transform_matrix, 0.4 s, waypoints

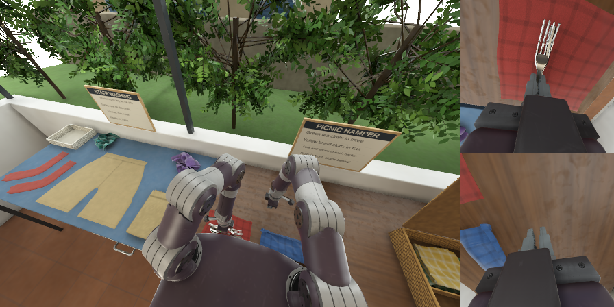R 452 -112 64, 1 0 -100, 100 -3 1, 13. L 259 115 59, 0 0 -100, -100 -1 0, 6. Base. Head 15 48. Camera 19 20 958, 64 17 -75, 26 -97 0
right matrix: 0.027 1.000 0.006 0.452 1.000 -0.027 0.000 -0.112 0.000 0.006 -1.000 0.064; gripper: 0.013
left matrix: 0.014 -1.000 0.005 0.259 -1.000 -0.014 0.003 0.115 -0.002 -0.005 -1.000 0.059; gripper: 0.006
base: 0.000 0.000 0.000
head: 0.262 0.839

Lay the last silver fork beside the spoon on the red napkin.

right matrix: 0.027 1.000 0.006 0.452 1.000 -0.027 0.001 -0.111 0.001 0.006 -1.000 0.064
left matrix: 0.012 -1.000 0.000 0.227 -1.000 -0.012 -0.001 0.111 0.001 0.000 -1.000 0.041; gripper: 0.004
